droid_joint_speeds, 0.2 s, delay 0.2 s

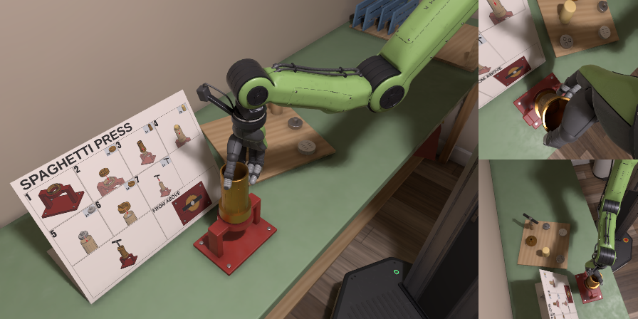R joints 28 2 80 -109 134, 567 -174 202, 42 40 -81, -57 -59 -58, 72, tips 13 4 124, 20 93 127, 2 90 125, -12 91 122. Torso joints 899. Base. Camera 756 365 796, -25 -68 -68, -94 35 -1

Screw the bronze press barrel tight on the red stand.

[-0.03, -0.09, 0.01, 0.10, 1.01, 0.40, 0.000, 0.000, 0.000, 0.000, 0.000, 0.000, 0.000, 0.000, 0.000, 0.000, 0.000, 0.000, 0.000, 0.000, 0.000, 0.00]
